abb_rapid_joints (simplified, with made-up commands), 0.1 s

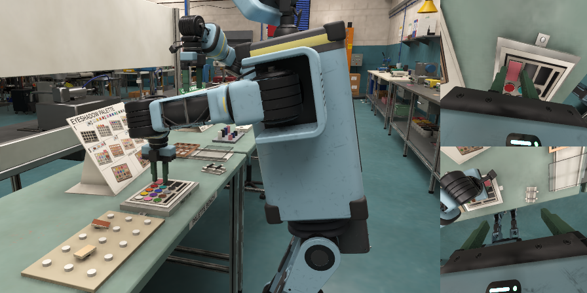R joints 109 40 -66 110 -74 115 -105, 389 -187 356, 0 0 -100, 0 -100 0, 110. L joints 91 0 -98 71 82 -79 -18, 468 -51 41, 0 0 -100, -100 0 0, 30. Torso joints 500. Base. Camera -89 964 467, 30 -92 -26, -95 -31 0
T_ROB_R: MoveAbsJ [109.0,40.0,-65.7,110.1,-74.0,115.0,-105.2], v10, fine, tool0;
T_ROB_R: g_MoveTo 110.0;
T_ROB_L: MoveAbsJ [90.7,0.5,-98.0,70.8,81.7,-78.8,-17.8], v10, fine, tool0;
T_ROB_L: g_MoveTo 30.4;
Set_torso [499.7];
Set_base [0.0,0.0,0.0];

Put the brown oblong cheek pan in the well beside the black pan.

T_ROB_R: MoveAbsJ [109.0,39.9,-65.7,110.1,-74.0,115.0,-105.1], v10, fine, tool0;
T_ROB_L: MoveAbsJ [92.9,3.5,-96.9,75.7,82.1,-80.5,-18.3], v200, fine, tool0;
Set_base [-0.1,0.0,0.0];
